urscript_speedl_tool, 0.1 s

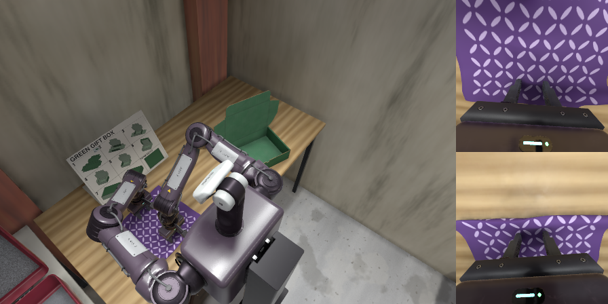R -222 1269 560, 0 100 0, -59 0 -81, 44. L -380 1270 674, 0 100 -1, -59 -1 -81, 44. Base. Camera 2073, 1 77 64, 100 -1 0

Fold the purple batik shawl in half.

speedl(in_tool([0.004, 0.003, 0.016, 0.00, 0.00, 0.00]), a=5) # right
rq_move(152) # right
speedl(in_tool([0.003, 0.003, 0.018, 0.00, 0.00, 0.00]), a=5) # left
rq_move(153) # left
set_base([0.000, 0.000, 0.00])
